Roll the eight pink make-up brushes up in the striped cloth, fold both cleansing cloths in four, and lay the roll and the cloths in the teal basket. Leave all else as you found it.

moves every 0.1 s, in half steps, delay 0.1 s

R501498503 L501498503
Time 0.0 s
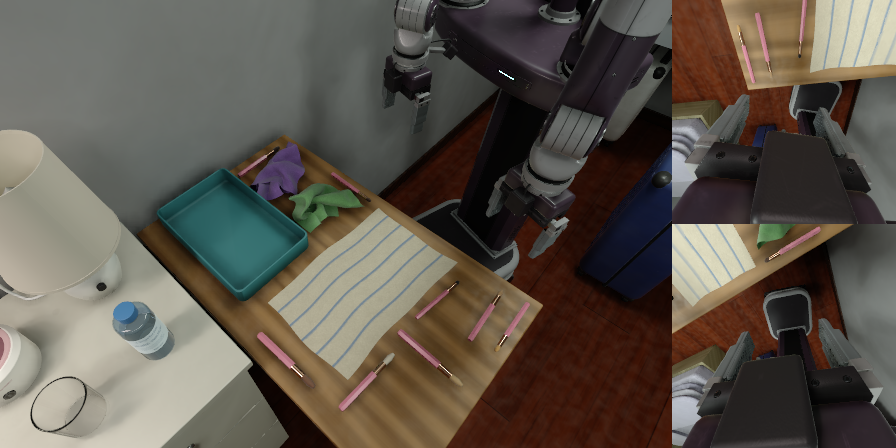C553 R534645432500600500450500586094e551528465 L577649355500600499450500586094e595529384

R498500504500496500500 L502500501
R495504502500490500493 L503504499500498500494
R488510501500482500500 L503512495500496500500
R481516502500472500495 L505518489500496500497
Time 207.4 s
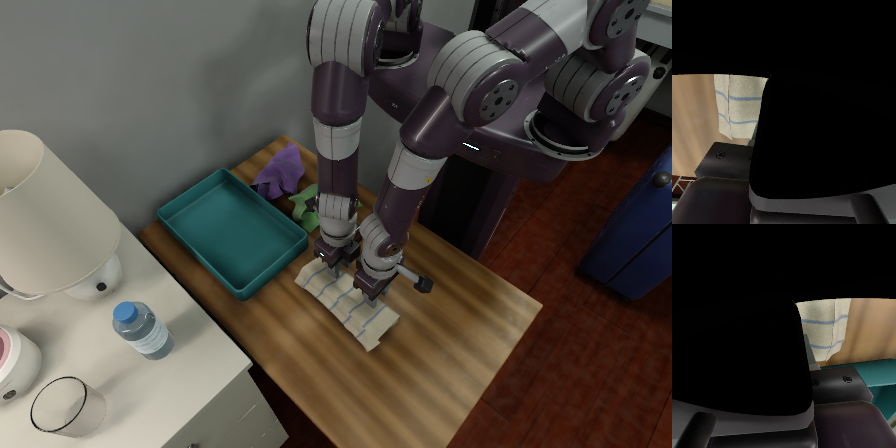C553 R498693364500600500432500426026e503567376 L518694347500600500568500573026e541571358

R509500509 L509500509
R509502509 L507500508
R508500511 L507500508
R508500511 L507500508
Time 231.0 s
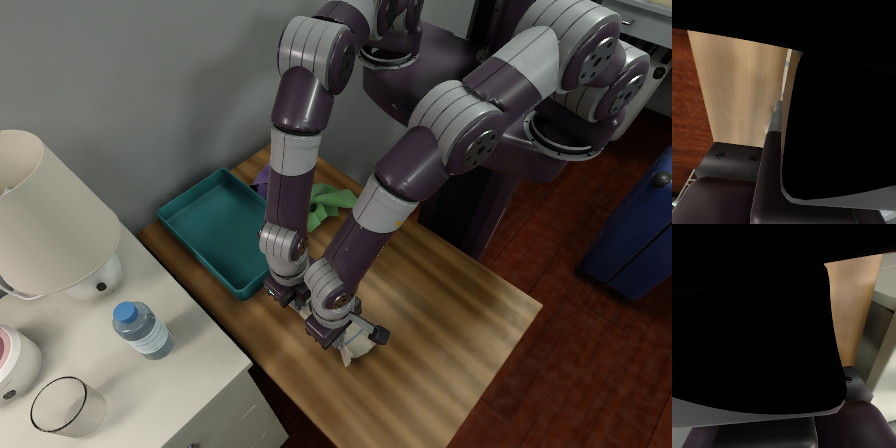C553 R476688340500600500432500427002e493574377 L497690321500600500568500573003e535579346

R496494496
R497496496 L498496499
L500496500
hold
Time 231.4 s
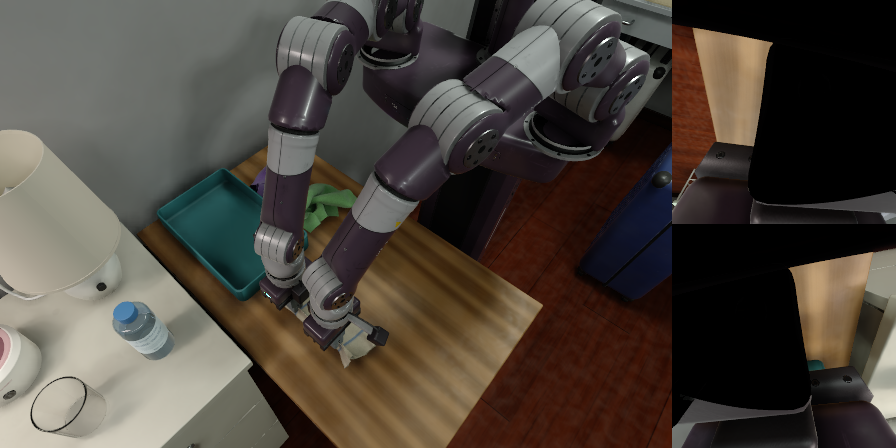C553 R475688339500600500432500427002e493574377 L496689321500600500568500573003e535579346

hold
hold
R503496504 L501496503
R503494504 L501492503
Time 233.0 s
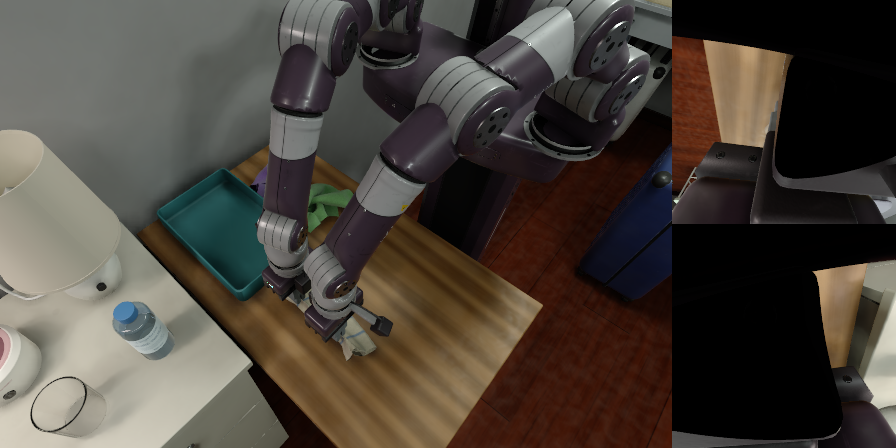C553 R477682341499600500432500427002e494567378 L497682322500600500568500573003e536573347

hold
hold
hold
R498500499 L500500500
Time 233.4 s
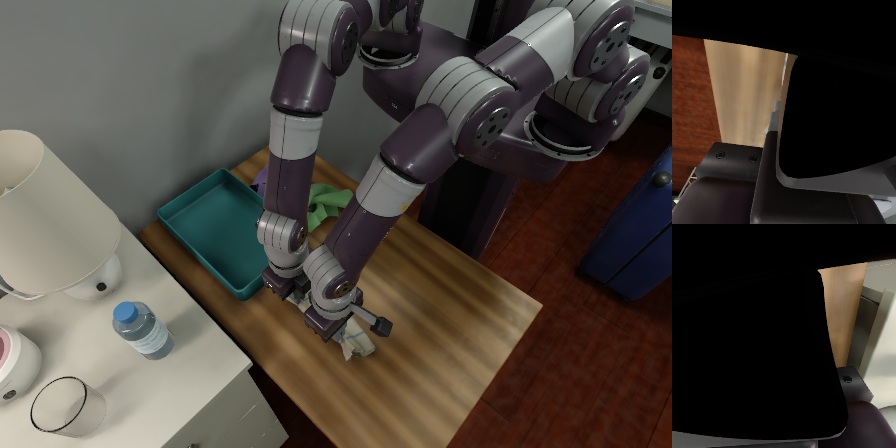C553 R477682341500600500432500427002e494567378 L497682322500600500568500573003e536573347

R496502496 L498504499
R493506492 L496508498
R489510490 L496512496
R488512489498500499500 L496514496499500502500
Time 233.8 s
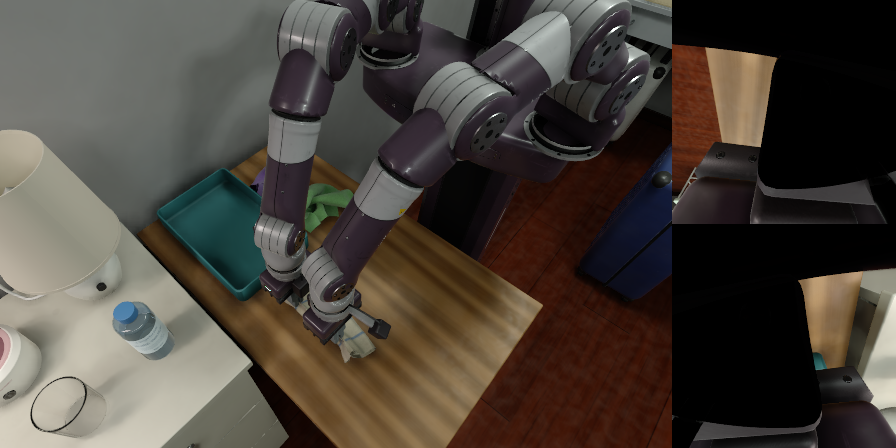C553 R475683339500600501432500427002e493570377 L496684321500600500568500573003e536575347

R489512490 L496514496
R490512488 L497514496
R492514489 L497514496
R493516492 L497514496
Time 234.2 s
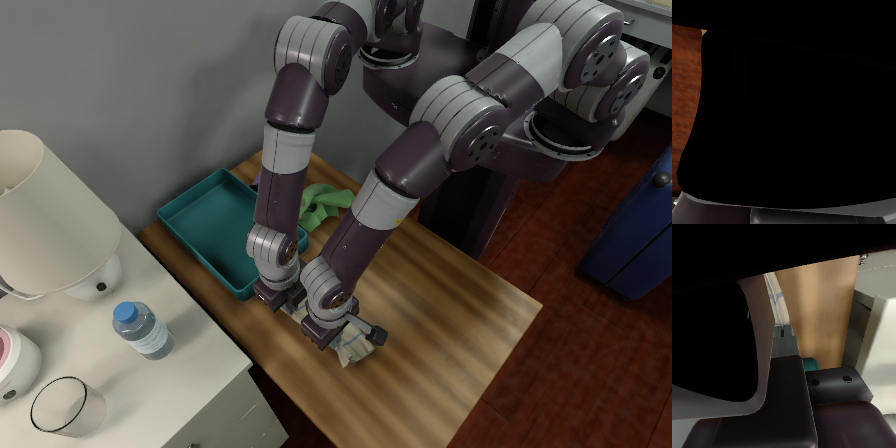C553 R473686337500600500432500426002e492575377 L495688320500600500568500573003e535579346

R494516495 L497514496
R494512495 L498512499
R496508496 L500506500
L502502501
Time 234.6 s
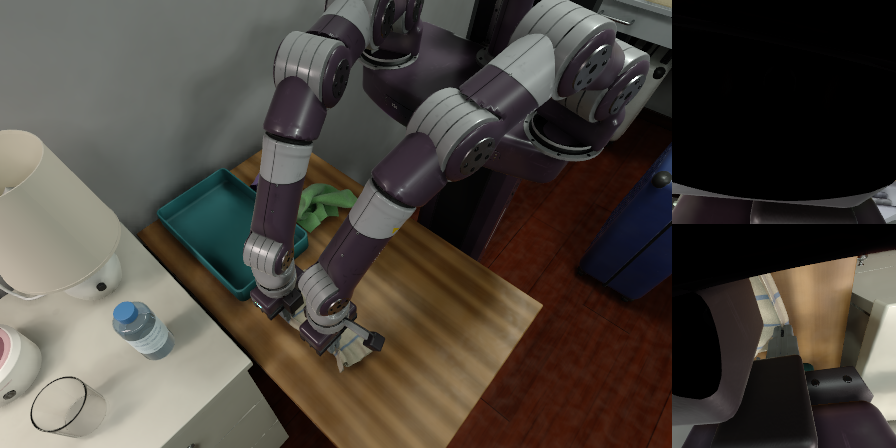C553 R471690335500600500432500426002e491579376 L494691319499600500568501573003e534582345

hold
hold
hold
hold
R499498497500500500512 L498498499500500500511
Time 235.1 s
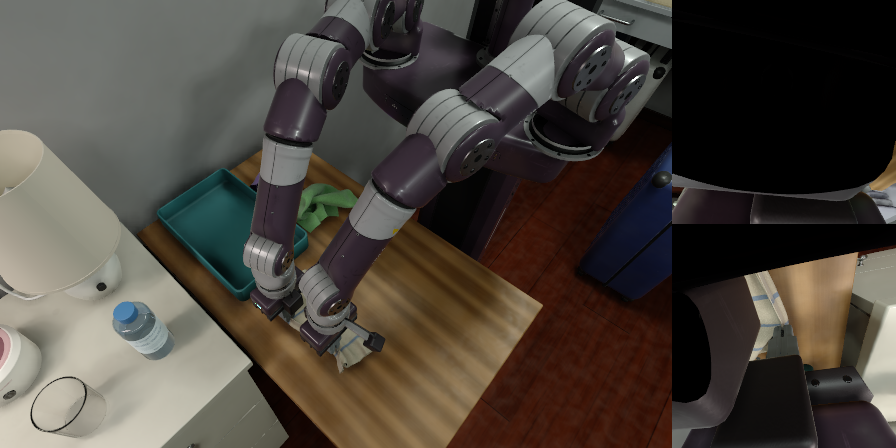C553 R471690335500600500432500426002e491579376 L494691319499600500568501573003e534582345

R494498495500500500524 L494498495500500500523
R492498494 L493498492
R492500494 L493498492
R495498493 L495498493
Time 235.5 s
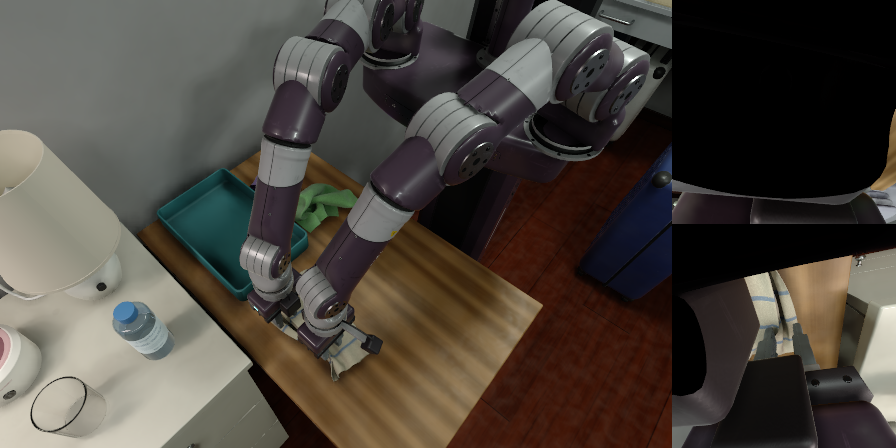C553 R470690334500600500432500426026e491581376 L493691318500600500568500573026e534583345

R496498496 L494498495
R493498492 L493500492
R489500490 L488500487
R487500487 L488500487
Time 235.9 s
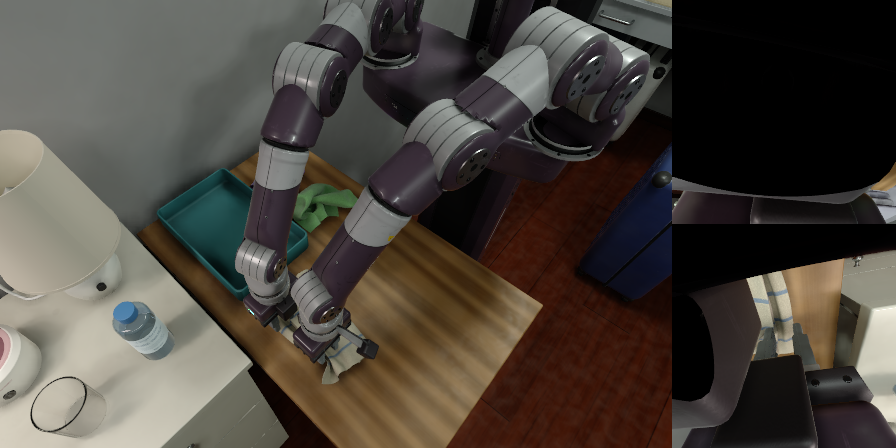C553 R468690332500600500432500426026e490584376 L491691315500600500568501573026e533586344

R487502487 L487500487
R488500485 L488500487
R488500487 L487498487
R491490491 L489490490
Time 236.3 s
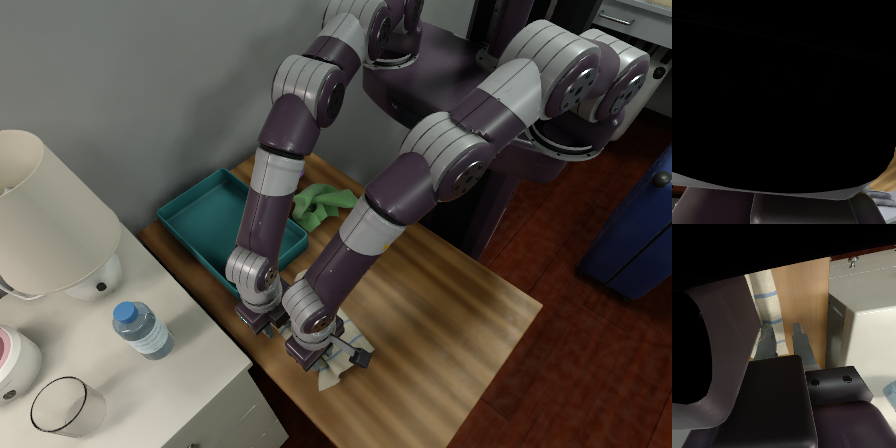C553 R465690328500600500432500426026e489589376 L488691312500600500568500574026e533589342

R494478495 L494480495
R502470501 L500468500
R506466505 L506466505
R506476505 L506476505
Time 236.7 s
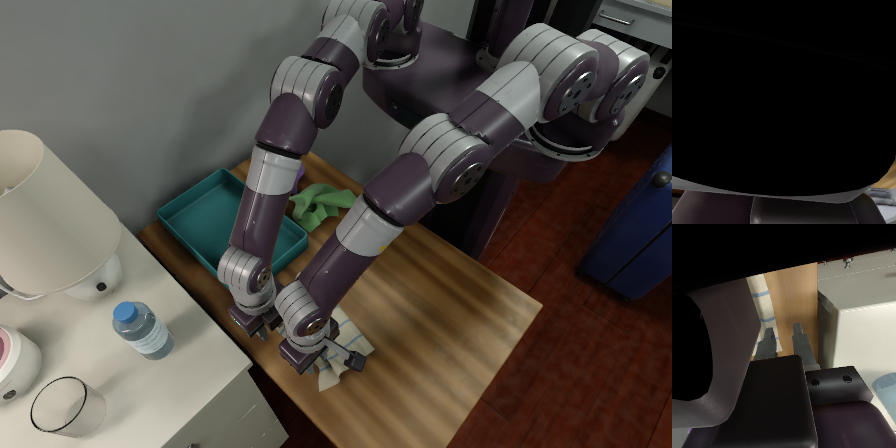C553 R464686327500600500432500426026e489584376 L487687311499600500568501574026e533585343

R503490504 L504490504
hold
hold
R504498513500502500503 L509498500500502500503
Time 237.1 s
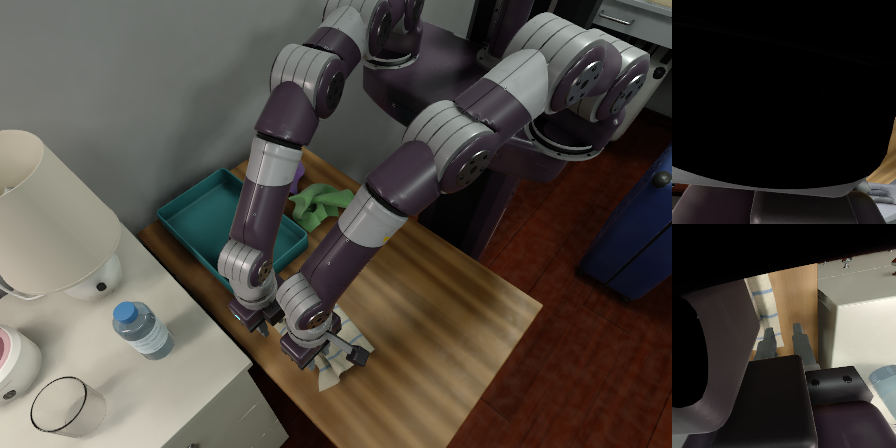C553 R464684328500600500432500426026e489583376 L487685311499600500568501573026e533584343

R511498528500504500508 L522498500500506500509
R517498547500508500500 L537500498500510500500
R521498560500510500505 L547502497501512498505
R523500565500510500500 L551502497501512498500
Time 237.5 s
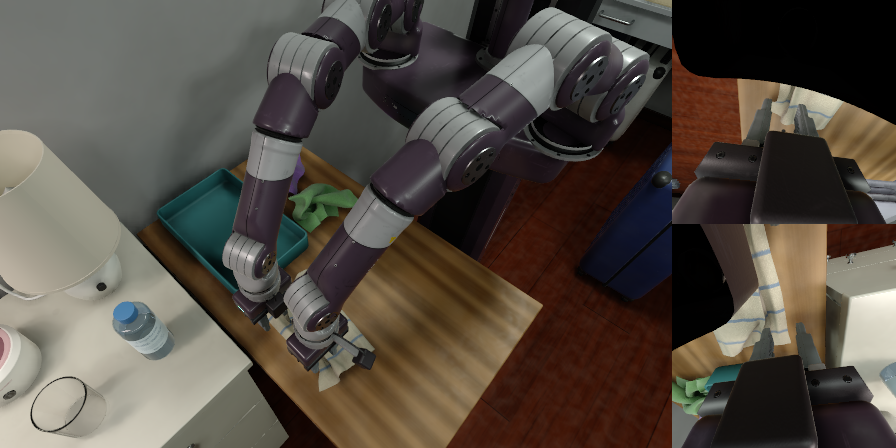C553 R467684335500600500429500429039e489575378 L493685311500600500572500570040e536581341

R522504567502510501500 L551506497500512500500
R521512564503512499500 L547514499500512500500
R522520558501514498500 L543520504500510500500
R518522545500512500500 L533520505498508499500
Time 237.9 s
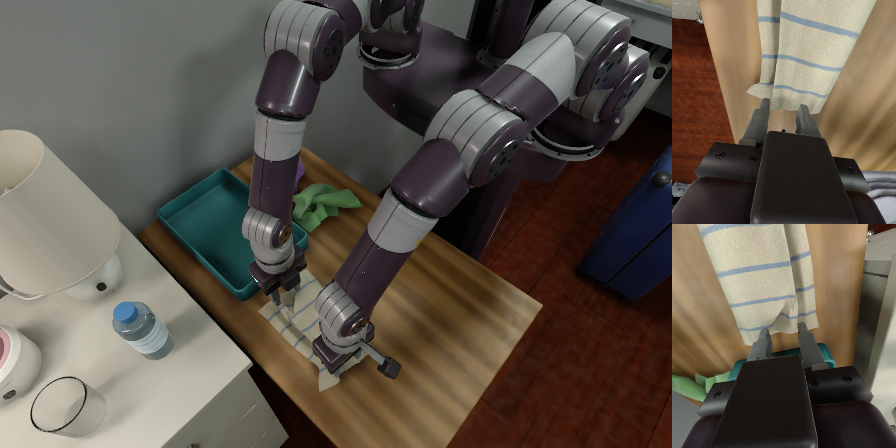C553 R471686348500600500423500436039e489570380 L503688310500600500578500563040e540578340

R512514530 L521514506
R507506517500502500500 L511506505500502500500
L505500503
hold
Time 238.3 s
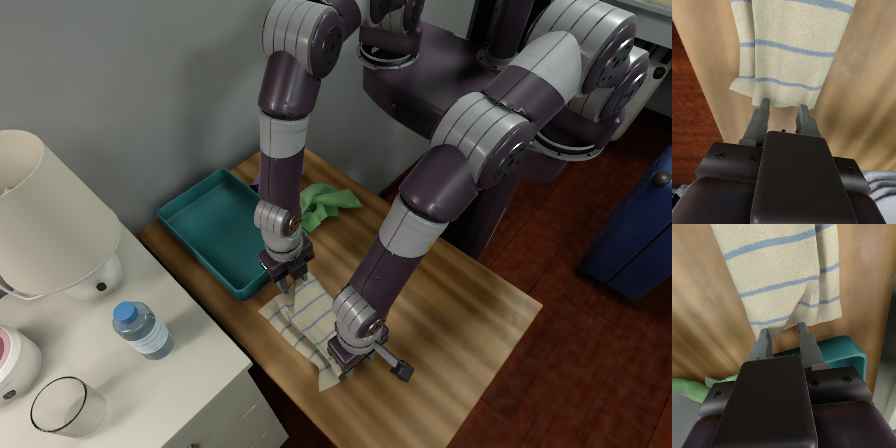C553 R473689354500600500421500439039e489570381 L507691311500600500580500560040e541579339

hold
R502506501 L501504503
R502512501502500501500 L501510503
R504514502 L501512503
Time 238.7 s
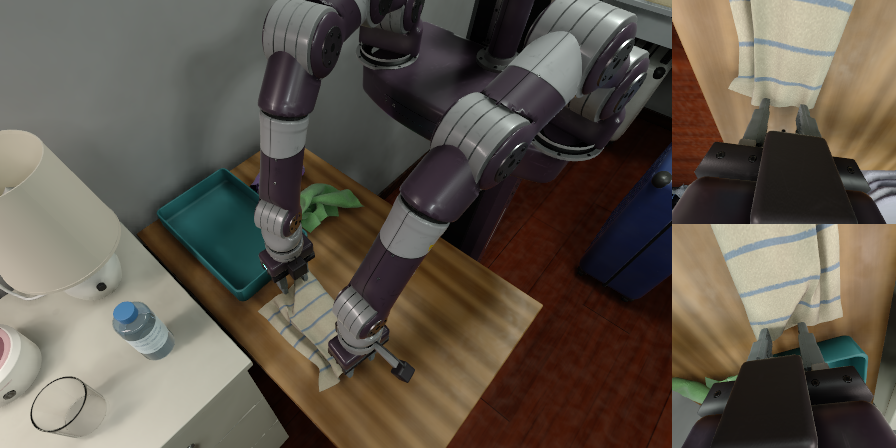C553 R474690354500600500421500439039e489571380 L507692311500600500580500561040e540580339

R504512500 L500510500
hold
hold
hold
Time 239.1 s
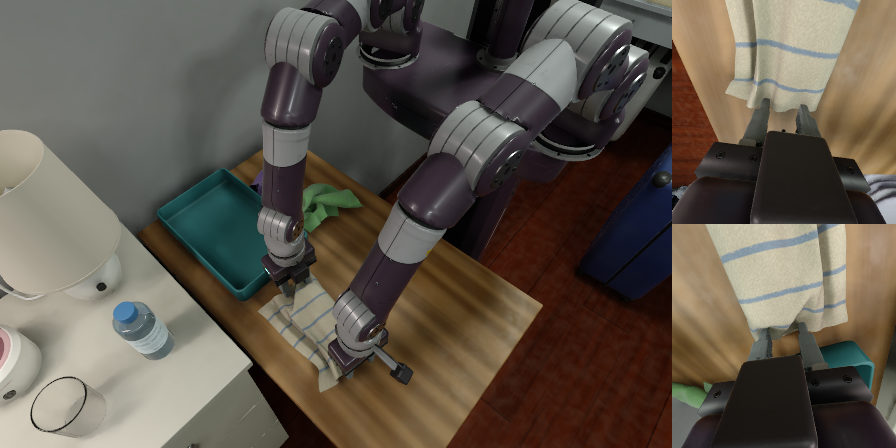C553 R474693353500600501421500439039e489573380 L507694311500600500580500561040e540581339

R501500503 L501500503
R499502502 L501502503
R499502502 L501502503
R502502501 L502502501
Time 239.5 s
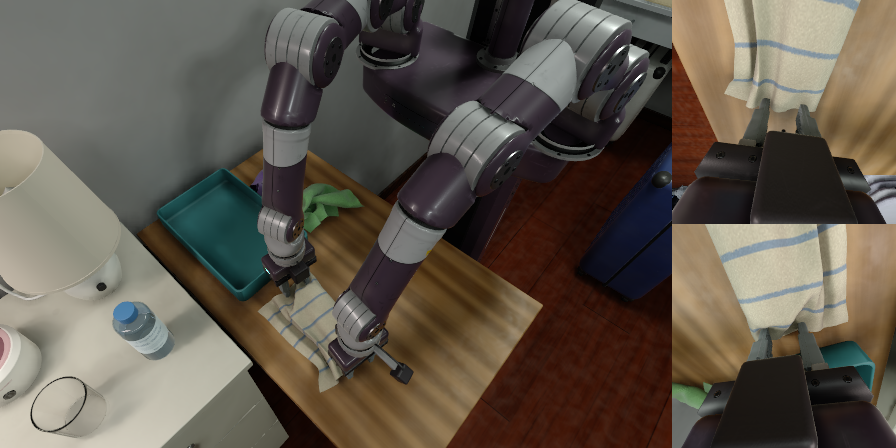C553 R474693353500600501421500439039e489573380 L507694311500600500580500561040e540582339

R502502501 L502502501
R502502501 L502502501
R501502503 L502502501
L501502503
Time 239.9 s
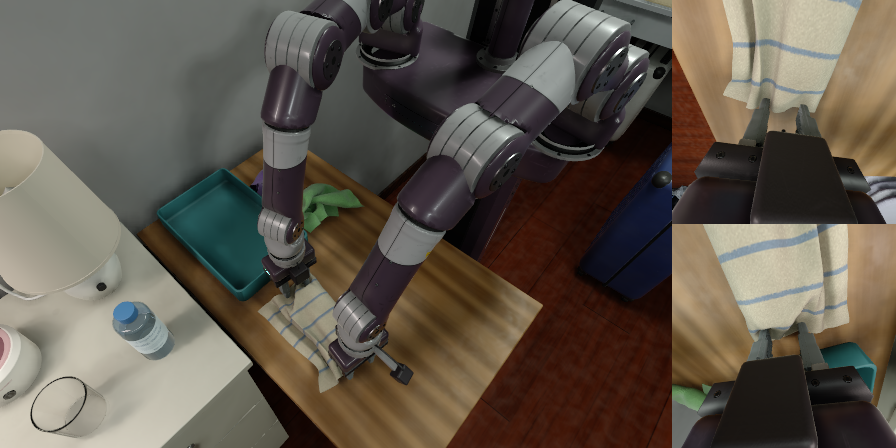C553 R474694353500600501421500439039e489574380 L507695311500600500580500561040e540582339

R500502500 L501502503
R500502500 L502502501
R502502501 L500502500
R501502503 L500502500
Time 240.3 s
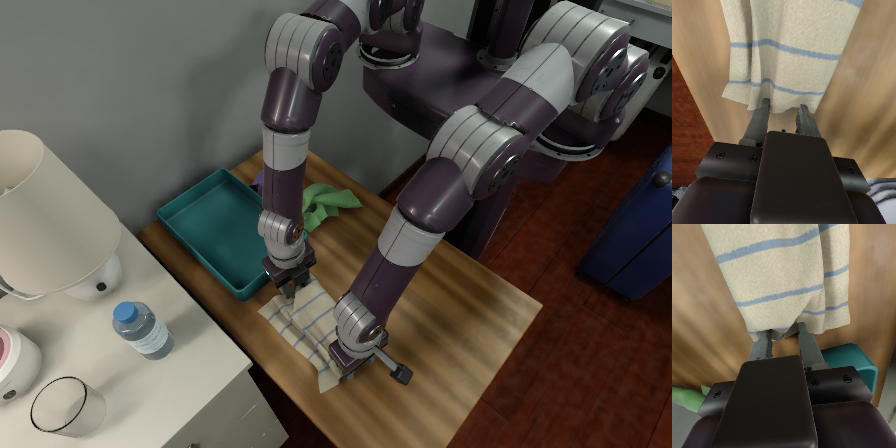C553 R474695353500600501421500439039e489575380 L507696311500600500580500561040e540583339

hold
L501500503
hold
hold
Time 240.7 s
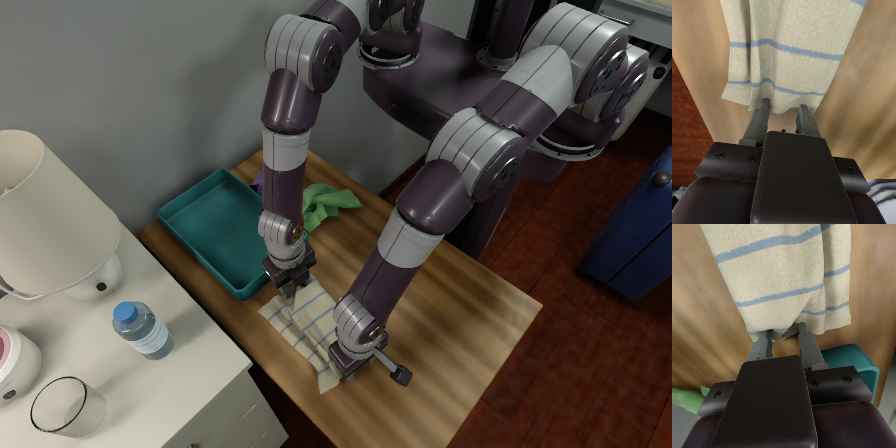C553 R474695354500600501421500439039e489575380 L507696311500600500580500561040e540584339

R502500501 L502498501
hold
R502500501 L502500501
R501502503500500500495 L502502501500500500493
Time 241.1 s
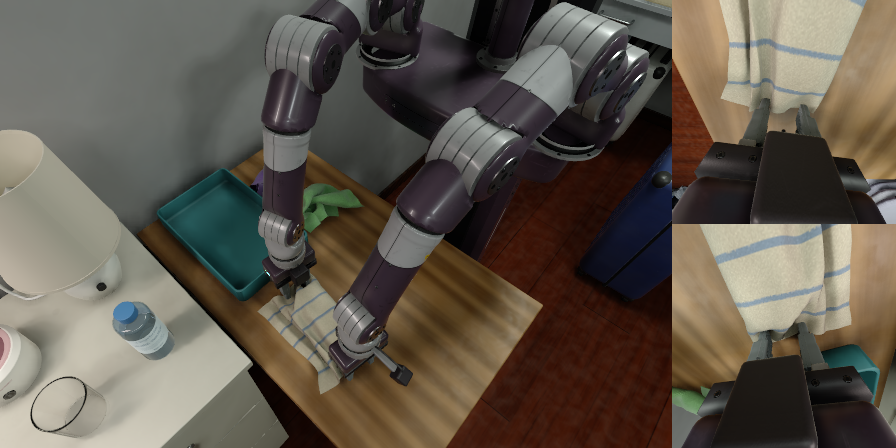C553 R474695353500600501421500439039e489575379 L507696311500600500580500561040e540584339

R501504503 L502504501
hold
R500504500 L501502503499500497503
R500504500500500500495 L501502503499500497497
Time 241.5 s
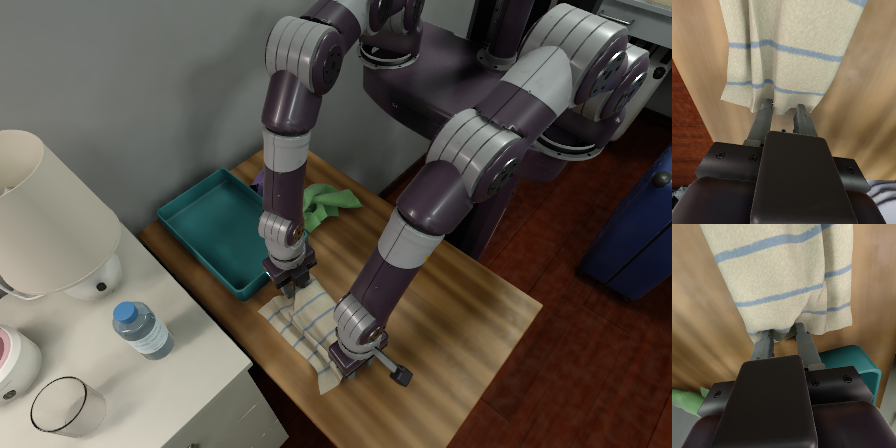C553 R474696353500600501421500439034e489576379 L507697311500600500580500561033e540584339

R501502503 L502504501500500500500
hold
hold
R501502503500500500496 L504504502501500498495
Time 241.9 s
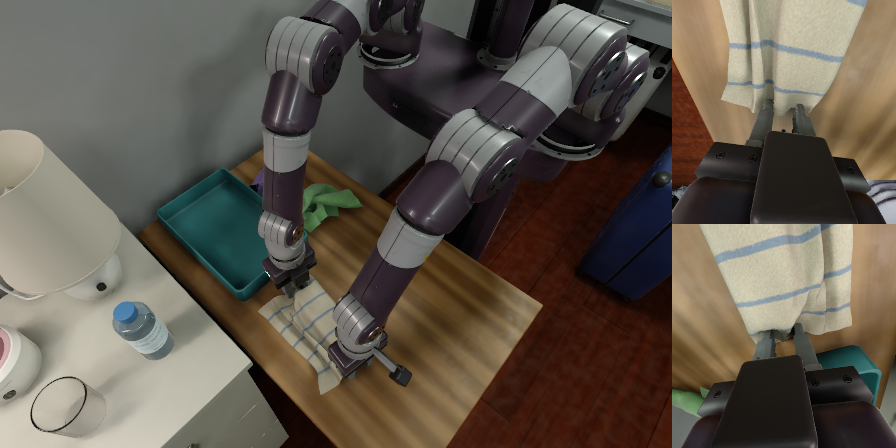C553 R474696353500600500421500439029e488576379 L507697311500600500580500561030e540584339

hold
hold
hold
R499504502500502500495 L503504504498500499495
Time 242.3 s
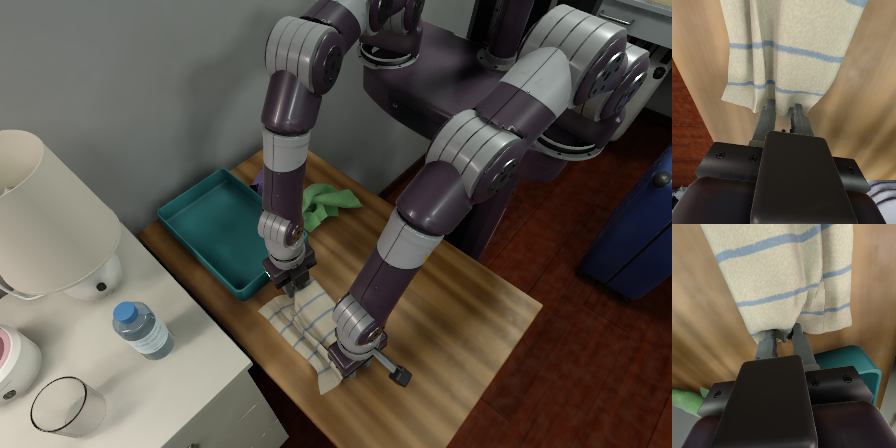C553 R474696353500600500421500439025e488576379 L507697311500600500580500561025e540584339

hold
R501502503
L504504502501500498500
R502504501502500501495 L504504502501500498496
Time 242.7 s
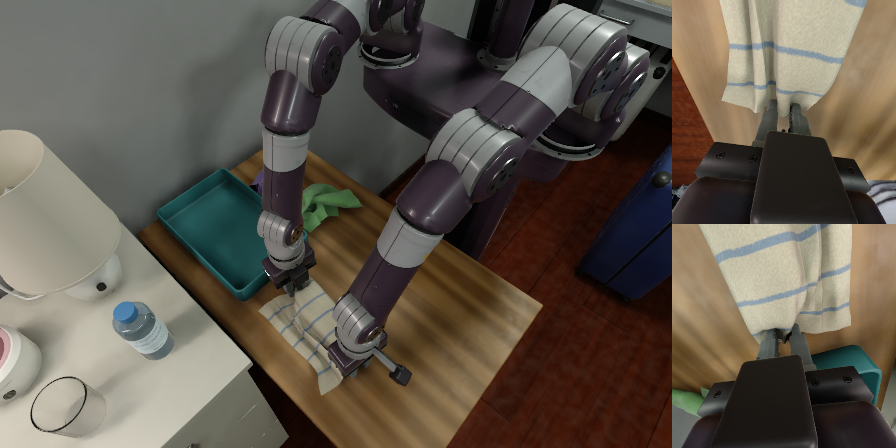C553 R474696353500600500420501440021e488576380 L507697311500600500580500561020e540584339

hold
R501502503
hold
R501502503500500500495 L504504504500500500494
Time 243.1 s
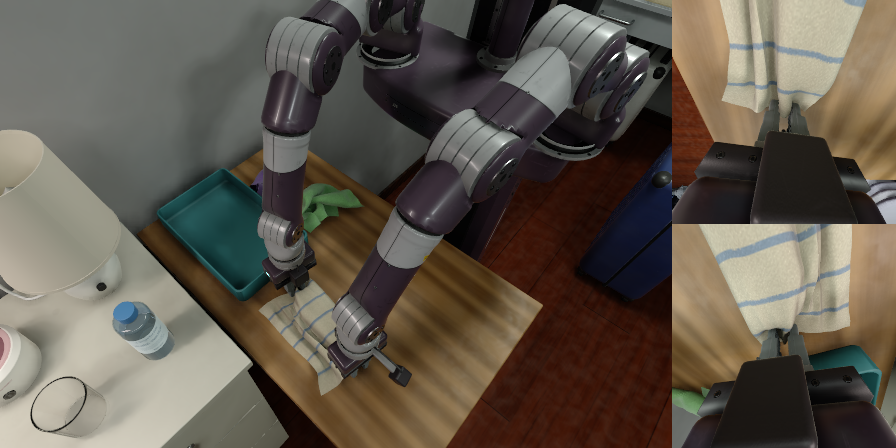C553 R474696353500600501420501440016e488576379 L507697311500600500580500561016e540584339

hold
R501504503500500500496 L503504504501500498496
hold
R501502503500500500497 L504504502501500498497
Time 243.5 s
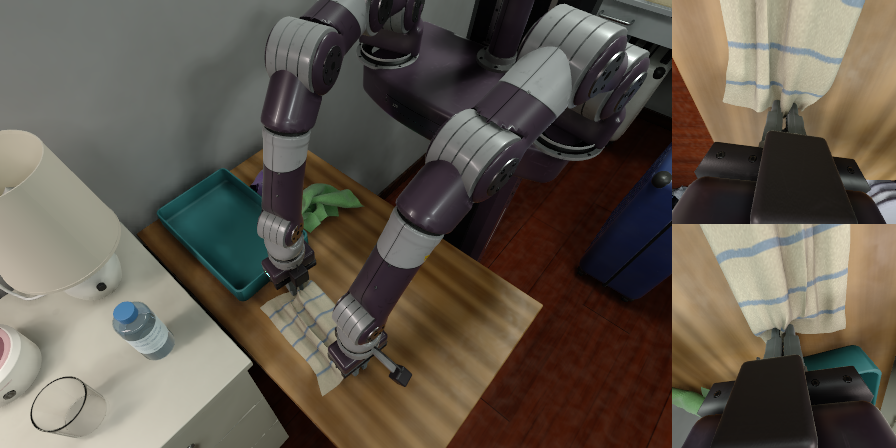C553 R474696353500600501420501440007e488576379 L507697311500600500579500561009e540584339

hold
L505504503498500499497
R501504503
hold
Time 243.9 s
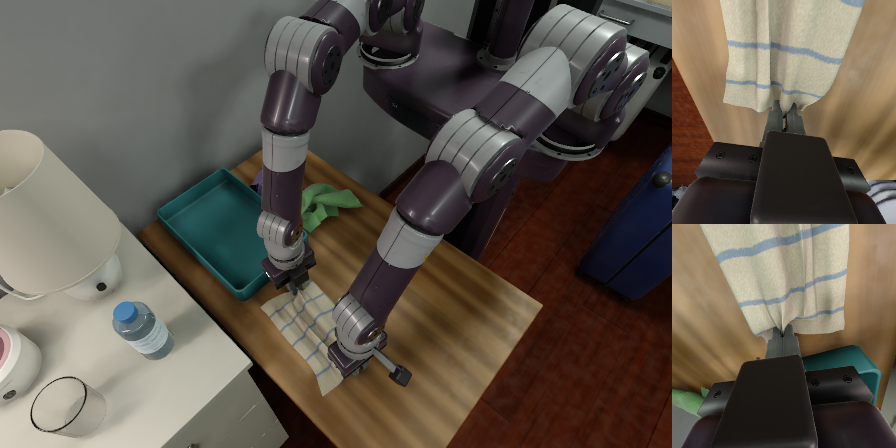C553 R474696353501600500420501440004e488576380 L507697311500600500579500561009e540584339

hold
R501502503
hold
hold
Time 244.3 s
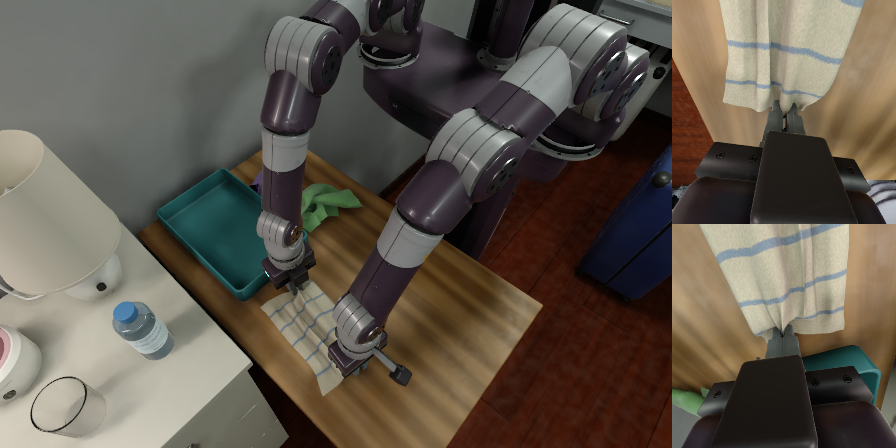C553 R474696353501600500420501440004e488576380 L507697311500600500579500561009e540584339

hold
hold
hold
hold
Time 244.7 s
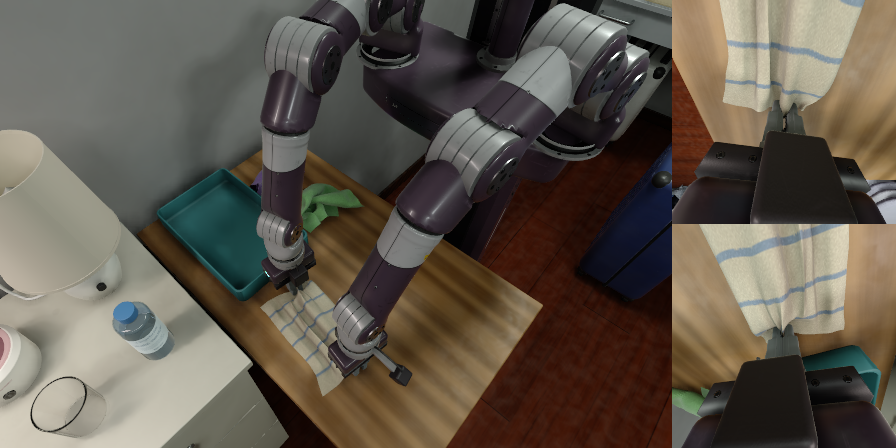C553 R474695353501600500420501440004e488576380 L507697311500600500579500561009e540584339

hold
hold
hold
hold
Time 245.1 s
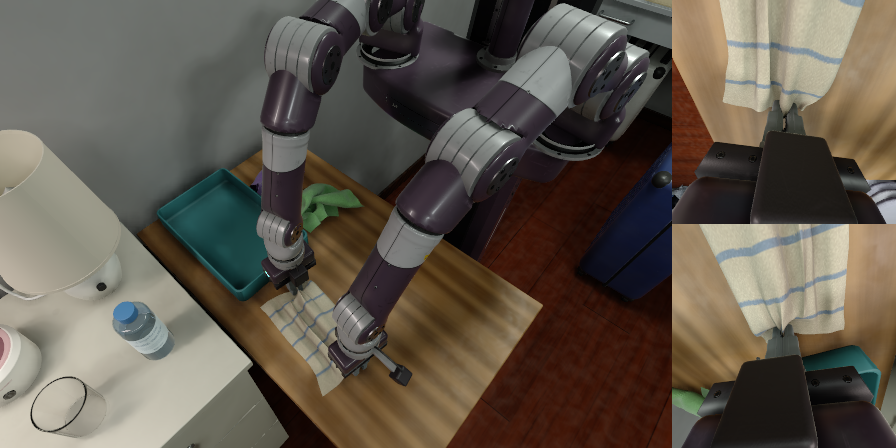C553 R474695353501600500420501440004e488576380 L507697311500600500579500561009e540584339

hold
hold
hold
hold
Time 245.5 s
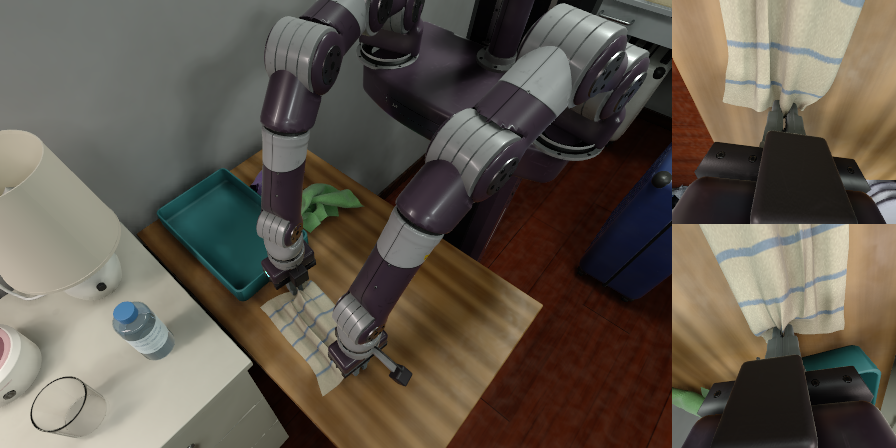C553 R474695353501600500420501440004e488576380 L507697311500600500579500561009e540584339

hold
R501498503 L503500504
R501494503499498502500 L503494504
R499486502499496502500 L504486504500498500500
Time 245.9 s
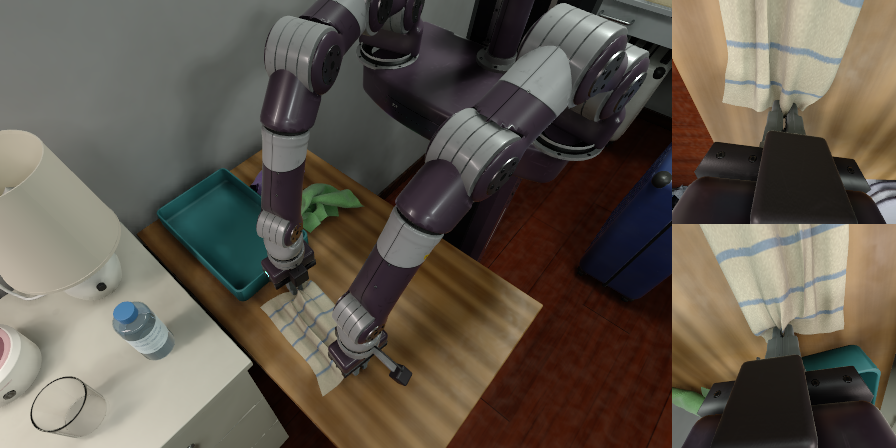C553 R474695353500600500421500439004e488575380 L507696311500600500579500561009e540584339

R500476500500496500500 L504476504500496500500
R498472499500496500500 L504472504
R498474499500494500500 L504474504500496500500
R496474498500494500500 L504474504500496500500
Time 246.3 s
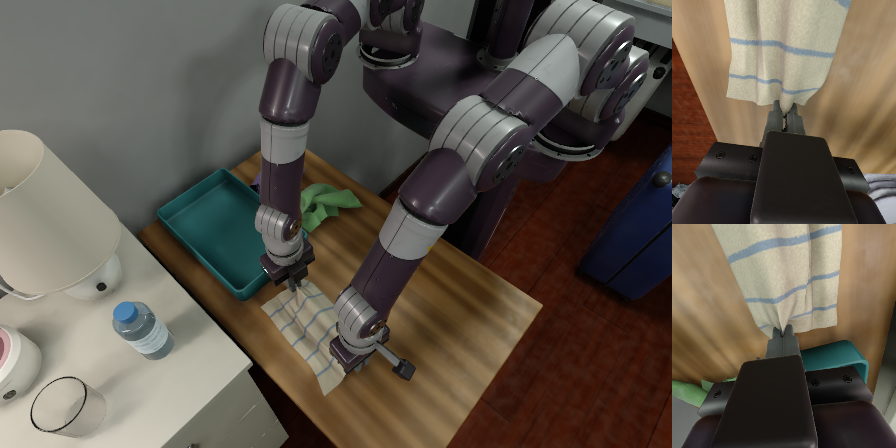C553 R473690353500600500423500437004e489571380 L508691312500600500578500563009e541578340

R496472498499494502500 L504474504501494498500
R496474498499494502500 L504474504500494500500
R497474496500494500500 L506474505500494500500
R497474496500494500500 L506474505500494500500
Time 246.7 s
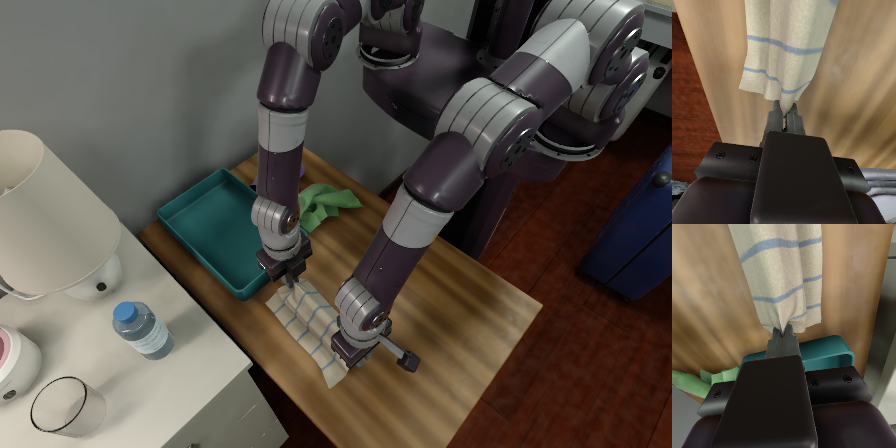C553 R472685352499600500426499433004e489566381 L509686313500600500575500566009e542573341

R496474498500494500500 L505474507500494500500
R496474498502494501500 L504474506500494500500
R496476498500494500500 L506476505503494499500
R498480499500494500500 L504480504
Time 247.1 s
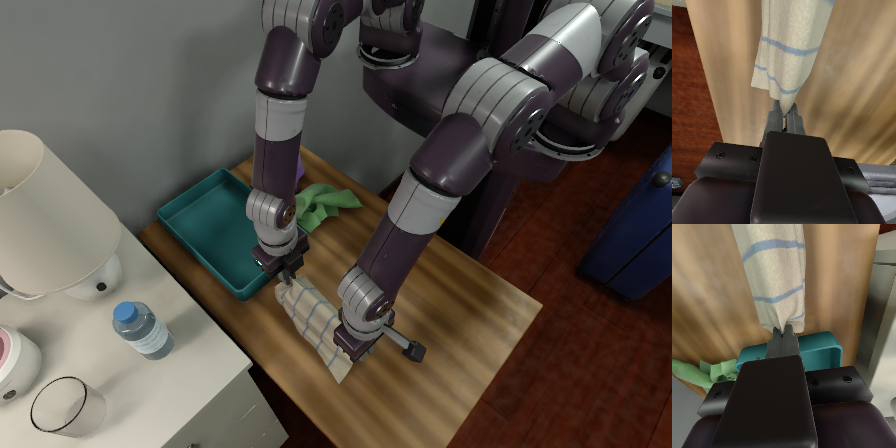C553 R471679351499600500429499430004e489562382 L510681314500600500572500570009e543569342

R500486500 L503484504500496500500
hold
hold
hold
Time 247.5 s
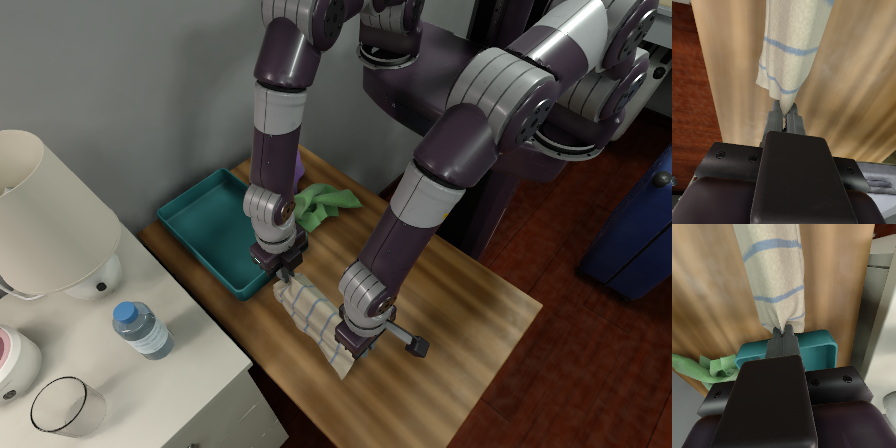C553 R471678351499600500430500429004e490561383 L510679314500600500571500571009e543567342

L502498501
hold
hold
hold
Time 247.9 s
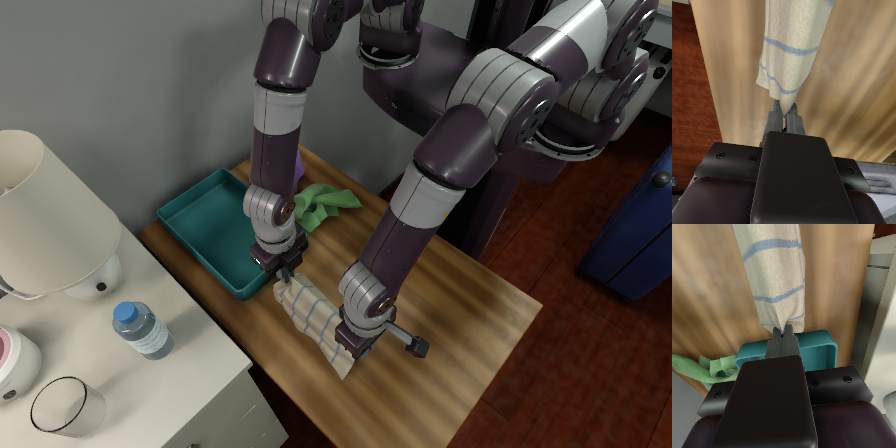C553 R471678351499600500430500429004e490561383 L510679314500600500571500571009e543567342

hold
hold
hold
hold
hold
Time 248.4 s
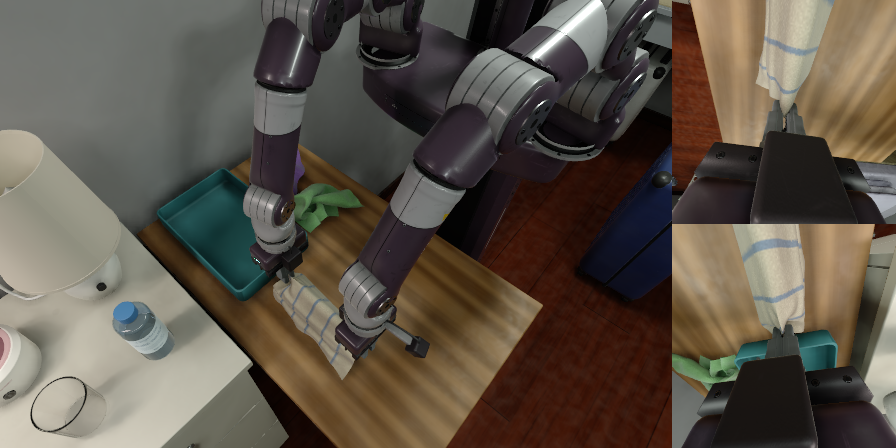C553 R471678351499600500430499429004e490561383 L510679314500600500571500571009e543567342

hold
hold
hold
hold
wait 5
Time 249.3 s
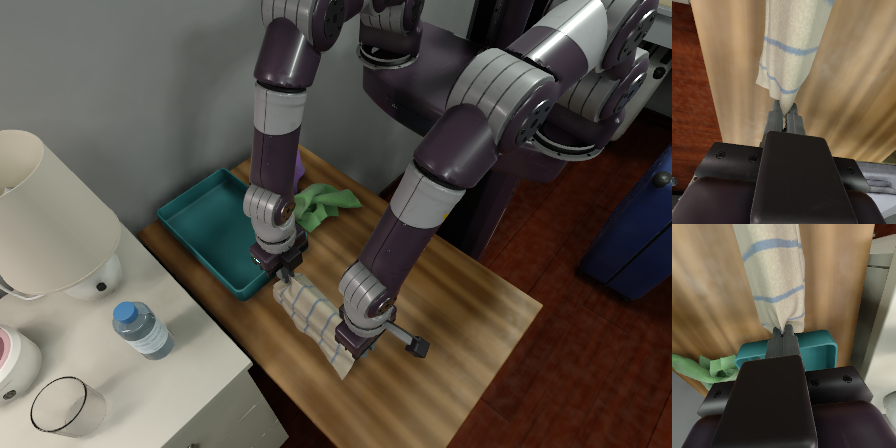C553 R471678351499600500430499429004e490561383 L510679314500600500571500571009e543567342

hold
hold
hold
hold
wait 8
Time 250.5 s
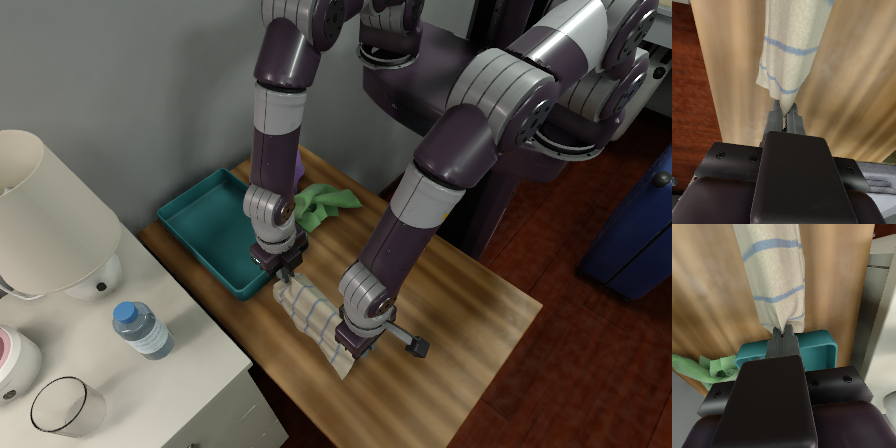C553 R471678351499600500430499429004e490561383 L510679314500600500571500571009e543567342

hold
hold
hold
hold
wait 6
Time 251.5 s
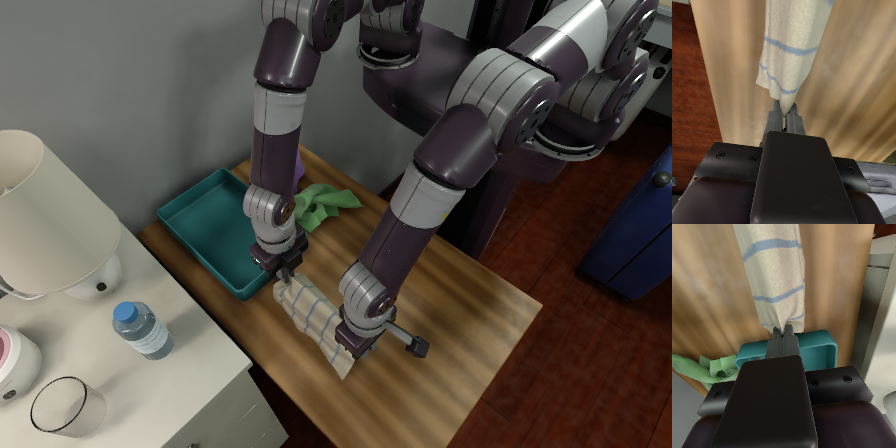C553 R471678351499600500430499429004e490561383 L510679314500600500571500571009e543567342

hold
hold
R501496503501498498500 L503494504503500499500
R503492504504498496500 L505492507504500496500
R505488507508498493500 L507488508507498495500
